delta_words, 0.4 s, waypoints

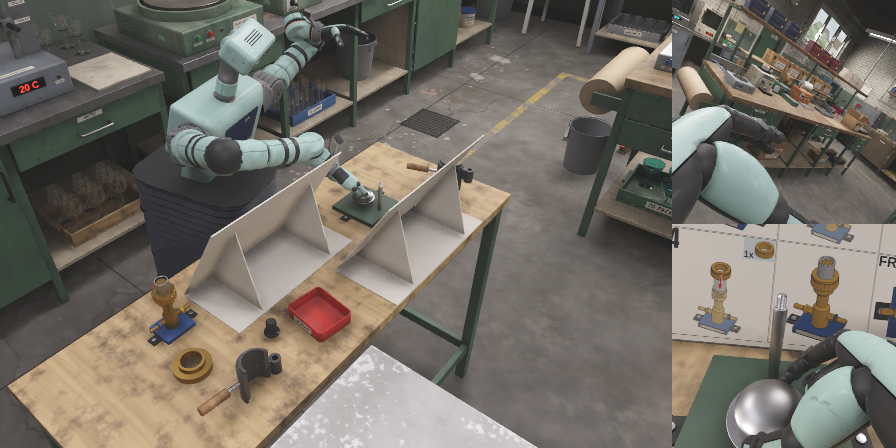R 73 954 1357, 52 80 30, 49 0 -87, 32, tips 13 8 105, 13 68 105, 5 38 52. L 53 667 1785, 61 20 -77, -79 6 -61, 81, tips 13 10 103, 18 -89 104, 3 -89 105. Base. Camera 1000, 0 62 79, 100 0 0

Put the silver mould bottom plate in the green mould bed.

R left 2 down 8 close 15t502525495i502474494m500500500 L right 0 B500500500
